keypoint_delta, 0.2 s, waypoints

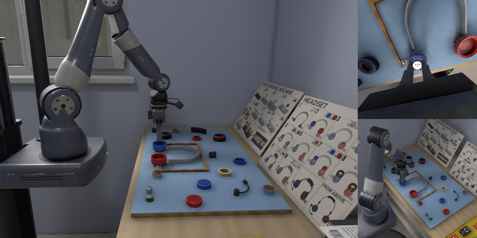R -77 335 1000, 0 100 0, 6 0 -100, 23. Base. Camera 409, 0 25 97, 100 -1 0

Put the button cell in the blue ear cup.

R499513500502500489501500510 B500501500
